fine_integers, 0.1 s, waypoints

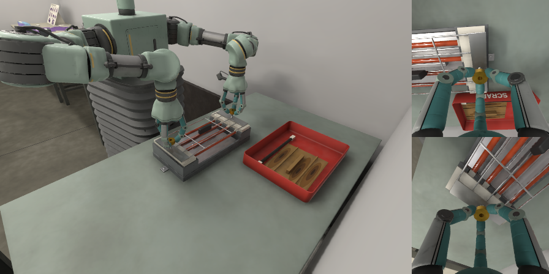R 408 -212 111, 0 0 -100, 100 -6 0, 22, tips 0 -17 146, 18 11 146, -17 11 145. L 475 95 113, 0 0 -100, -25 97 0, 22, tips 0 18 146, 17 -10 146, -17 -10 146. Base. Camera 809 -618 525, -44 69 -58, 83 56 3
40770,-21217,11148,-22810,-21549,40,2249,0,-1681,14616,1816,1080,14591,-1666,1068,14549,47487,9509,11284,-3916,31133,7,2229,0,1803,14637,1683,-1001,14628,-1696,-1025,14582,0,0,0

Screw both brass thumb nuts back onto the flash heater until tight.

40802,-21221,10217,-22879,-21453,41,750,0,393,13490,-689,-502,12997,681,-431,13061,47539,9519,10355,-4001,31163,-31,735,0,-288,13541,-918,656,12935,759,459,13023,11,20,1
